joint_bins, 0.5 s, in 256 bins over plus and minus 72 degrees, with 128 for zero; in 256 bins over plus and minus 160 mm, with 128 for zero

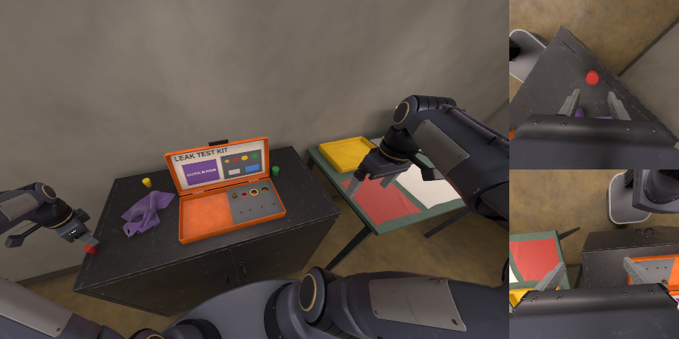R joints 30 -16 2 98 -17 88 -29, 255 -423 270, 0 0 -100, 0 100 0, 110. L joints 19 26 -11 85 -15 60 -74, 454 453 70, 0 0 -100, 79 61 0, 52. Torso joints 533. Base. Camera 51 -23 650, 68 -20 -70, -28 -96 0

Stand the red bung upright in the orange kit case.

128 128 128 128 128 128 128 255 130 121 128 128 128 134 123 120 128 128 128 128
